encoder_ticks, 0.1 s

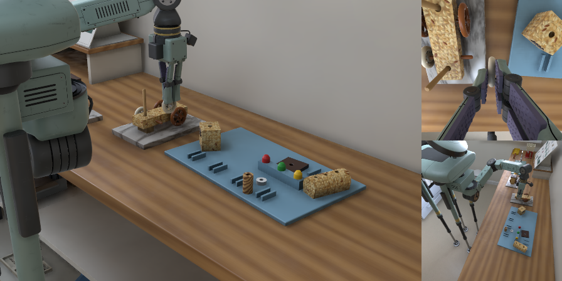R joints -84 106 70 109 68 103 -35, 611 191 133, 0 -1 -100, 8 -100 1, 9. Torso joints 618. Base. Camera -169 -967 632, 56 72 -41, 79 -62 1
1090,3250,2844,3285,2818,3219,1651,9,618,0,0,2048

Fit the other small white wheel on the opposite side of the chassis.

1076,3251,2853,3263,2829,3220,1691,8,618,0,0,2048
